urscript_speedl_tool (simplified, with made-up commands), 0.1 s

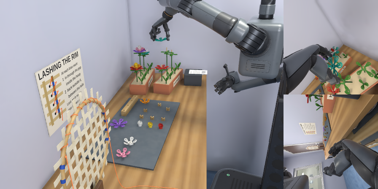R 440 550 1335, -9 -44 -89, -83 53 -18, 50, tips 17 13 124, 27 79 125, 6 80 125, -16 80 121. L 103 333 1576, 5 100 -3, 87 -6 -49, 74, tips 17 0 124, 28 -92 125, 6 -91 125, -13 -42 58. Base. Camera 1491, -2 41 91, 100 5 0

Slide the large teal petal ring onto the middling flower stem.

right: speedl(in_tool([0.000, 0.000, 0.000, 0.00, 0.00, 0.00]), a=5)
right: rq_move(121)
right: set_thumb([0.000, 0.000, 0.000])
right: set_index([0.000, 0.000, 0.000])
right: set_middle([0.000, 0.000, 0.000])
right: set_ring([0.000, 0.000, 0.000])
left: speedl(in_tool([0.227, 0.048, 0.114, 0.11, -0.02, 0.86]), a=5)
left: rq_move(97)
left: set_thumb([0.000, 0.000, 0.000])
left: set_index([0.000, 0.000, 0.000])
left: set_middle([0.000, 0.000, 0.000])
left: set_ring([0.000, 0.000, 0.000])
set_base([0.000, 0.000, 0.00])
